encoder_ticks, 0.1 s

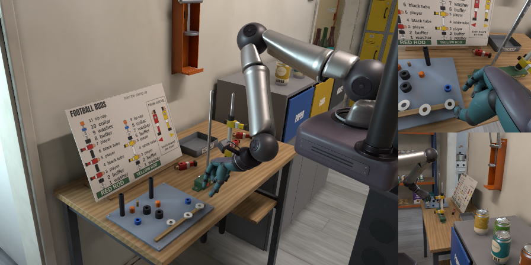R joints -12 79 42 127 35 -81 7, 335 281 69, 14 41 -90, 95 -33 0, 21, tips 15 22 124, 16 72 126, 6 43 74, -10 40 66, -21 39 60. Torso joints 721. Base. Camera -320 894 652, 69 -60 -41, -64 -77 4
1911,2952,2524,3494,2443,1125,2127,21,15,22,124,16,72,126,6,43,74,-10,40,66,-21,39,60,721,0,0,2048

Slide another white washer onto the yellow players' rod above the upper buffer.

1899,2965,2517,3479,2434,1129,2124,21,15,22,124,16,73,126,6,43,74,-10,40,66,-21,39,60,721,0,0,2048
